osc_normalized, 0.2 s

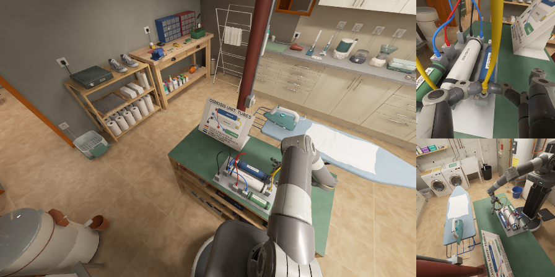R 570 -53 98, 12 85 -51, 99 -12 3, 7, tips 0 -18 157, 30 103 173, 0 12 159, -30 95 176. Base. Camera 13 182 991, 61 21 -76, 33 -95 0

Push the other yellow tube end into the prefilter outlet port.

[0.001, 0.001, -0.024, 0.000, 0.000, 0.000, 1.00, 0.000, 0.000, 0.000, 0.000, 0.000, 0.000, 0.000, 0.000, 0.000, 0.000, 0.000, 0.000, 0.000, 0.000, 0.000]
